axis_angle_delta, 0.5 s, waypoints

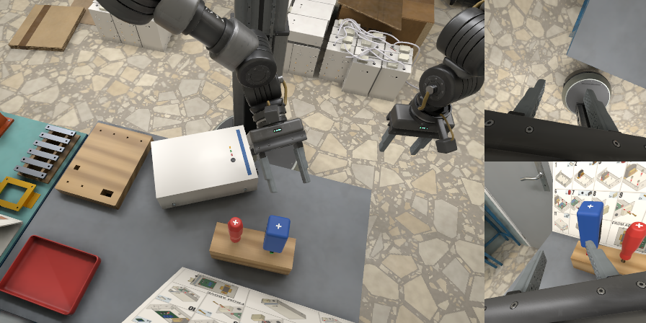R 619 21 214, 85 26 -45, 29 -96 0, 62. L 516 289 182, 0 0 -100, -14 -99 0, 60. Base. Camera 909 -82 794, -51 1 -86, 2 100 0

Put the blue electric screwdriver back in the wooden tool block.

done
